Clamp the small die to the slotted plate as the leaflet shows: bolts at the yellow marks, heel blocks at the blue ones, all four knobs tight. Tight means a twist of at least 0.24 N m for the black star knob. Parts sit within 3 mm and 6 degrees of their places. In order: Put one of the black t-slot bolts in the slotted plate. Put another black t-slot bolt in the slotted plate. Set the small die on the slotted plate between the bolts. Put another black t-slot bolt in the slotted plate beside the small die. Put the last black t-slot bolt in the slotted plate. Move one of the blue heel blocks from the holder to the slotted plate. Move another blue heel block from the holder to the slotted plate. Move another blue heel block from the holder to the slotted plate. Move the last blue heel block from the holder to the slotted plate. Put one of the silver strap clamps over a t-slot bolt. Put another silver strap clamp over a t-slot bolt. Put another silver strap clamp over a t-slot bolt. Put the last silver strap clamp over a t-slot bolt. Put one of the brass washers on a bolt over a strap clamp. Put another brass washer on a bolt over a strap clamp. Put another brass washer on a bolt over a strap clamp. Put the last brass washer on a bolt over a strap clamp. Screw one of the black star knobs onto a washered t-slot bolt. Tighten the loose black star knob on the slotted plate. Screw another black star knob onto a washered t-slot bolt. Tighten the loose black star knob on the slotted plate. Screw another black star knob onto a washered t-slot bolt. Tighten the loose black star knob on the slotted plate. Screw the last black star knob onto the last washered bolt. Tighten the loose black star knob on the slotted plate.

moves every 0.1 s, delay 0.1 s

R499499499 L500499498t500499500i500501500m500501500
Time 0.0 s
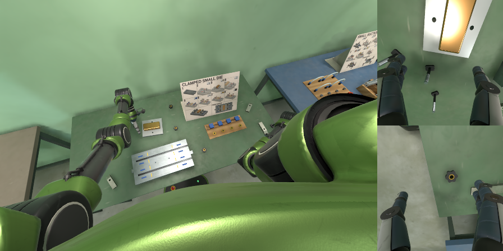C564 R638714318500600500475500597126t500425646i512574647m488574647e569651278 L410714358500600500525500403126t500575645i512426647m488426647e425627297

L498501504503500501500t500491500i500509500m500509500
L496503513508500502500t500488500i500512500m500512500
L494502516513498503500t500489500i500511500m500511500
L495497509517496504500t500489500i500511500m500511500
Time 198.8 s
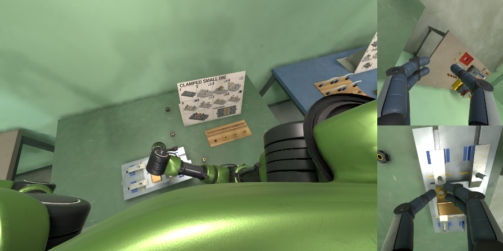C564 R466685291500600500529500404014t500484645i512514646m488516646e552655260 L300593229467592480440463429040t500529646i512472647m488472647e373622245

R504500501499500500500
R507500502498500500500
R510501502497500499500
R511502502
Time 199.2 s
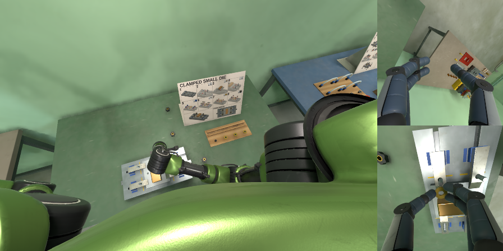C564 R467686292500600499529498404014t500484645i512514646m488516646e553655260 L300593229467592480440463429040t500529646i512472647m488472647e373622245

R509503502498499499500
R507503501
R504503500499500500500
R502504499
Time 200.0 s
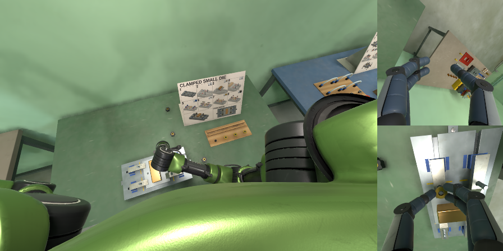C564 R470689293501600496529496404014t500484645i512514646m488516646e556655259 L300593229467592480440463429040t500529646i512472647m488472647e373622245

R501509500
R501509499
hold
hold
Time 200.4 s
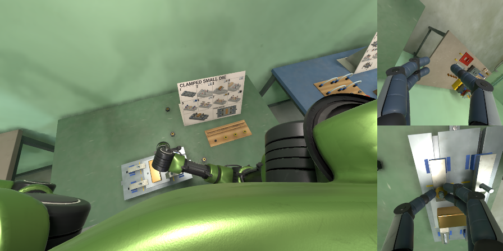C564 R470692293502600496529495404014t500484645i512514646m488516646e556654259 L300593229467592480440463429040t500529646i512472647m488472647e373622245

hold
Rt500507498i500493498m500495499
Rt500502499i500498499m500498499
Rt500499500i500501500m500501500
Rt500498500i500502500m500502500
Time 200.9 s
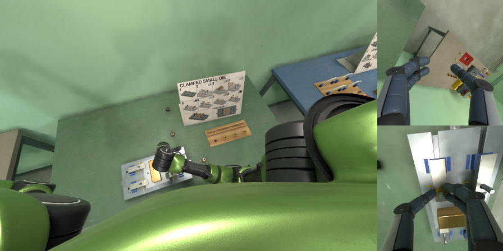C564 R470693293501600496529496404015t500483645i512515647m488516646e557654259 L300593229467592480440463429040t500529646i512472647m488472647e373622245

Rt500497500i500503500m500503500
Rt500496500i500504500m500504500
Rt500493500i500509500m500507500
Rt500495500i500507500m500505500
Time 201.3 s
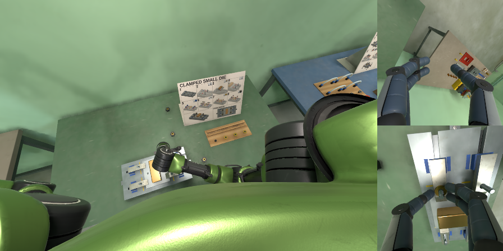C564 R470693293501600496529496404022t500479645i512518647m488519646e557654259 L300593229467592480440463429040t500529646i512472647m488472647e373622245

Rt500496500m500504500
hold
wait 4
R501497499
R501488499
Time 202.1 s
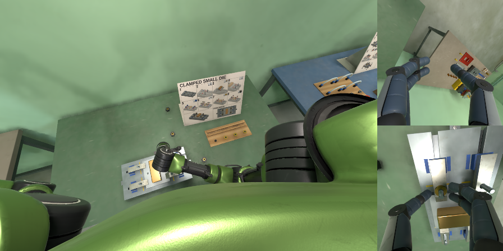C564 R470693293501600496529496404033t500474645i512524647m488524646e557654259 L300593229467592480440463429040t500529646i512472647m488472647e373622245

R502477500t500497500i500503500m500503500
R506467502500502500500
R515463505500504500500i500502500
R533470512500511500500
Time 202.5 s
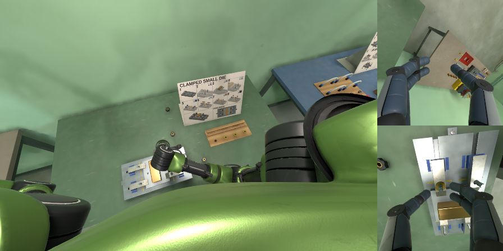C564 R471684293501600496528496404037t500472645i512527647m488526646e555655259 L300593229467592480440463429040t500529646i512472647m488472647e373622245

R552481519500517500500
R566494525501524500500
R572502527501529499500
R573508528501534499500
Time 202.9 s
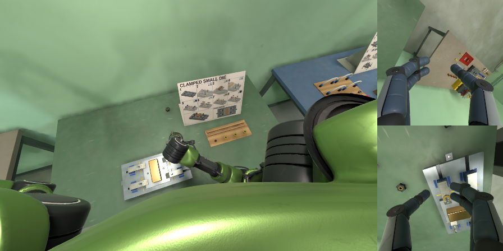C564 R488678300499600496507496400038t500471645i512527647m488527646e563654256 L300593229467592480440463429040t500529646i512472647m488472647e373622245

R573511528501537499500
R573513528502540499500
R573514528502543498500
R573514528502545498500
